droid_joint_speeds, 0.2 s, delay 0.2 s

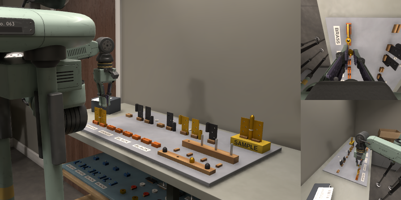R joints -90 107 73 106 69 101 75, 601 243 125, 0 0 -100, 99 -10 0, 14. Torso joints 618. Base. Camera -294 -798 425, 74 64 -21, 66 -75 2

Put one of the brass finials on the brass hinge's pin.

[-0.03, -0.03, 0.02, -0.01, 0.03, -0.01, 0.05, 1.00, -0.001, 0.000, 0.000, 0.00]
